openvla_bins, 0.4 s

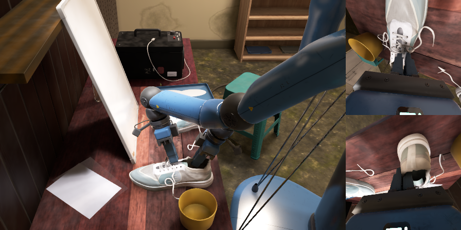R 81 163 1067, -43 70 57, -13 58 -80, 8. L 2 147 1044, 32 91 27, 6 -30 95, 10. Base. Camera 825, 1 -80 -60

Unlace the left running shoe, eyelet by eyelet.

128 128 128 128 128 128 0 129 128 128 128 128 128 1 128 128 128
